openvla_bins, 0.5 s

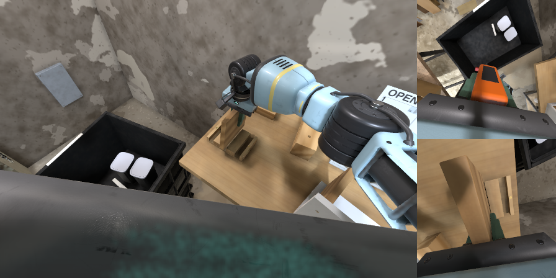R 102 -66 691, 0 59 80, -80 -48 36, 18. L -465 -34 329, -1 60 80, 93 -28 22, 42. Base. Head 9 53. Camera 626, 0 -60 -80

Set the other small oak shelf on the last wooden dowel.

149 115 73 127 100 90 0 128 128 128 128 128 128 74 128 128 128 128 128
